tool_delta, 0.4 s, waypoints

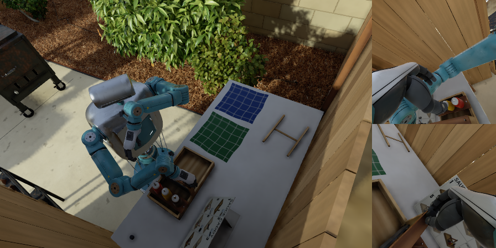R -147 1110 412, -5 100 -1, 94 4 -33, 12, tips 15 32 124, 23 58 124, 7 60 124. L -378 905 511, 1 100 -1, 30 1 95, 61, tips 15 -9 124, 21 -84 126, 4 -84 126. Base. Camera 1330, -12 81 58, 99 15 0

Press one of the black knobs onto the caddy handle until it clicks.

R501499497501500500489t504531487i498486495m499487494 L499500500499501500499t500500500i500500500m500500500 B500500500
